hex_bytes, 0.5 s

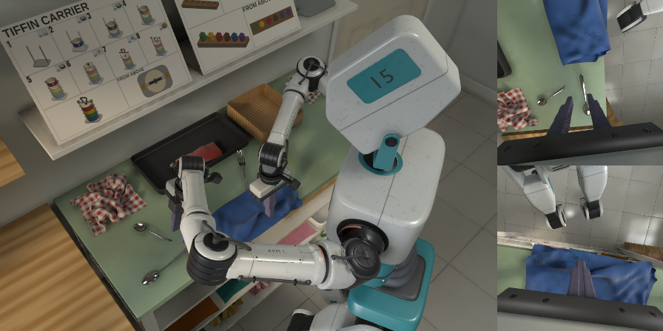R 72 1126 827, 2 100 -1, -75 0 -66, 0. L -191 1050 697, -21 97 -9, 64 7 -77, 36. Base. Camera 1942, 0 74 67, 100 0 0

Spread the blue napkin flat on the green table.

77783D8CE7F47CE7FEFFF800800800800800800B8D800800800
